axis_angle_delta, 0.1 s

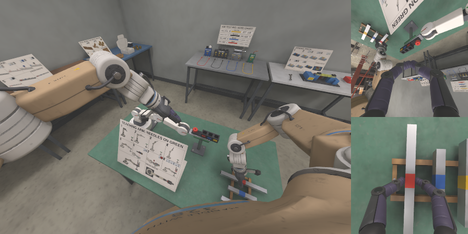R 144 -458 29, -30 -29 -91, -69 72 0, 17, tips 0 -17 146, 0 17 147. L 408 -167 396, 1 -60 -80, 100 4 -3, 0, tips 0 8 146, 0 -1 145. Base. Camera 91 -33 761, 65 -25 -72, -36 -93 0

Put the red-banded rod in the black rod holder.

right position: 0.0 0.1 1.0; gripper: 0.0; thumb: 0.0 2.1 -1.1; index: 0.0 -3.1 -1.7
left position: 0.0 0.0 0.0; thumb: 0.0 -3.0 -1.9; index: 0.0 3.7 -3.0
base: 0.0 0.0 0.0
